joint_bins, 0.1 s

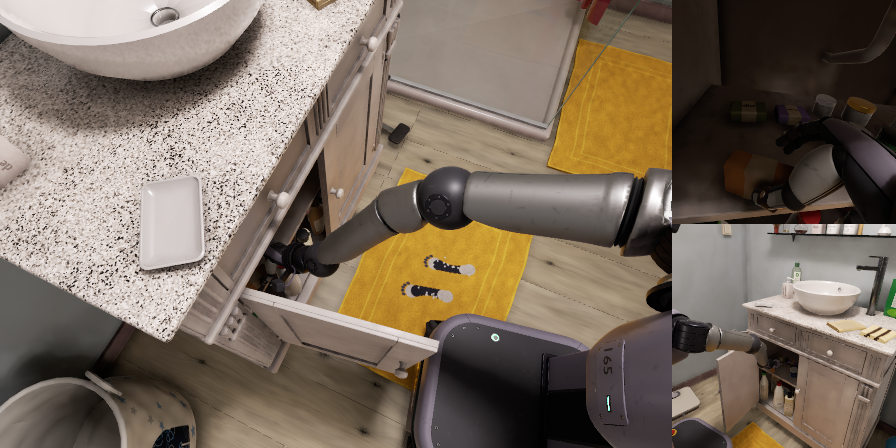R joints 68 13 41 43 3 26 5, 662 -121 38, 45 43 -79, 76 -65 8, 52, tips 12 5 105, 21 70 105, 5 71 105, -8 34 55. Torso joints 533. Camera 400 91 881, 12 -39 -91, -97 -25 -2

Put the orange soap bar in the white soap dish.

126 127 128 121 128 124 128 158 128 129 128 128 128 128 128 128 128 128 128 128 128
